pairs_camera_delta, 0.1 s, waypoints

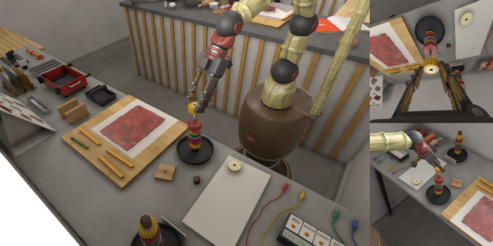R 36 -68 801, -37 86 35, 63 51 -59, 46. Base. Camera 759, -4 -73 -68

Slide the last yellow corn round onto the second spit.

position x=-1 y=+3 z=+5 rotation rx=+0.2 ry=+0.0 rz=+0.1 grip=-4 | base forward=+0 left=+0 turn_left=+0.0
